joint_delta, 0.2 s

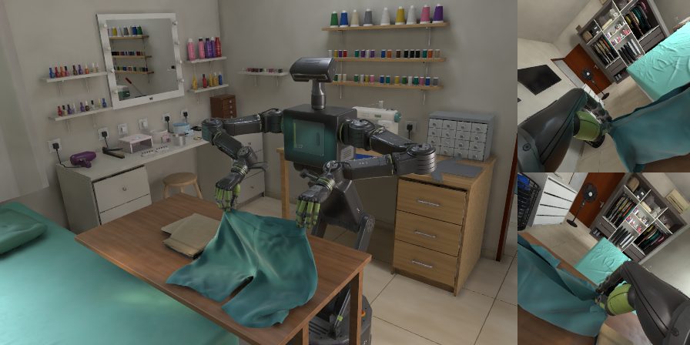R joints 92 29 -102 108 -148 69 -91, 558 -40 1011, 30 4 -95, 95 12 30, 1, tips 17 36 124, 23 51 126, 4 54 124, -12 44 120, -27 49 110. L joints 83 70 -95 126 14 -61 86, 530 277 1035, 48 3 -87, -87 -7 -49, 0, tips 16 -37 125, 22 -50 125, 8 -50 127, -13 -47 121, -28 -49 109. Torso joints 458. Base. Camera 1486 990 1644, -69 -64 -34, -67 74 -5

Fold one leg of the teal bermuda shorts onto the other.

R483504492524495514516499t502528487i496480491m500495498r500500500l500501500 L475514492524486493512500t503468485i497517492m497511495r500500500l500500500 B500500500
